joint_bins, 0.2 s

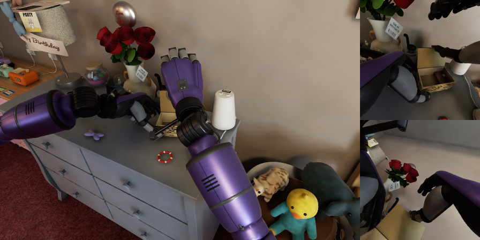R joints 51 -1 -47 90 -12 -26 34, 921 244 222, 76 50 -43, 28 35 90, 90, tips 26 24 218, 37 140 220, 7 140 219, -22 141 213, -48 144 191. L joints 54 55 -52 116 40 -59 96, 836 272 31, 25 -61 -75, -91 -41 3, 64, tips 27 -20 218, 26 -141 219, 11 -79 110, -18 -74 98, -39 -74 89. Torso joints 393. Camera 232 -207 644, 67 42 -61, 49 -87 -6

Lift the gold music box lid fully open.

128 128 128 128 128 128 128 136 128 128 128 128 128 128 128 128 128 128 128 128 128 128 128 128 128 128 128 128 128 128 111 128 134 128 128 121 128 128 130 135 128 129 134 128 130 133 128
